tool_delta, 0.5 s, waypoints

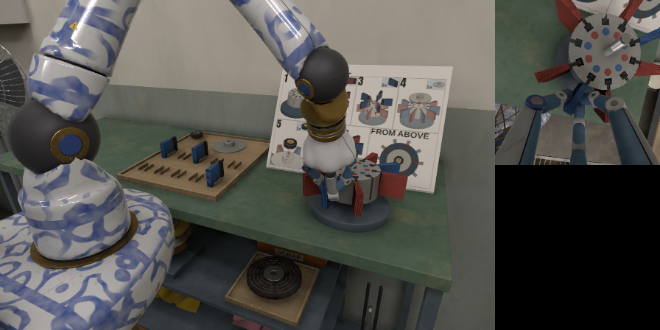R 148 319 558, 20 92 35, 77 7 -63, 9, tips 0 -17 148, 7 7 144, -7 7 144. Base. Camera 411, -2 43 90, 100 5 0

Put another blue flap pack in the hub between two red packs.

R500500501500500500509t500498499i506502501m494502501 B500500500
